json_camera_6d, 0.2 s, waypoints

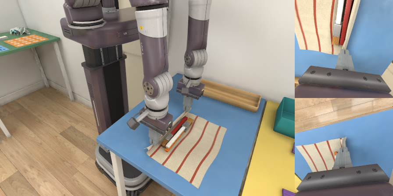R 25 143 599, -1 81 58, -79 -36 49, 2. L 168 40 746, -1 81 58, -80 -35 49, 2. Base. Camera 518, 0 -82 -58
{"right": {"position": [0.025, 0.143, 0.599], "rotation": [-0.612, 0.456, -0.647, -0.791, -0.362, 0.493], "gripper": 0.002}, "left": {"position": [0.168, 0.040, 0.746], "rotation": [-0.603, 0.460, -0.651, -0.798, -0.353, 0.489], "gripper": 0.002}, "base": [0.000, 0.000, 0.000]}

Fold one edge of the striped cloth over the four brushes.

{"right": {"position": [0.041, 0.156, 0.593], "rotation": [-0.612, 0.456, -0.646, -0.791, -0.362, 0.493], "gripper": 0.004}, "left": {"position": [0.186, 0.054, 0.738], "rotation": [-0.603, 0.461, -0.651, -0.798, -0.350, 0.491], "gripper": 0.000}, "base": [0.000, 0.000, 0.000]}
